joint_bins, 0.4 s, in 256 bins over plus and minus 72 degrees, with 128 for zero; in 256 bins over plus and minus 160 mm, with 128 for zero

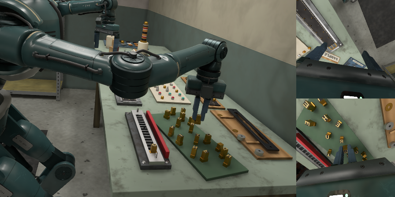R joints 84 28 -74 64 -101 99 -40, 588 -208 876, 1 -1 -100, 96 -28 1, 13. L joints 94 89 -78 121 -81 104 -103, 329 400 934, -1 0 -100, -70 71 0, 110. Torso joints 289. Base. Camera 237 -886 1201, 24 90 -36, 97 -20 14

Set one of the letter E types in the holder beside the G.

121 164 133 179 136 131 126 19 128 128 128 128 128 128 128 255 128 128 128 128
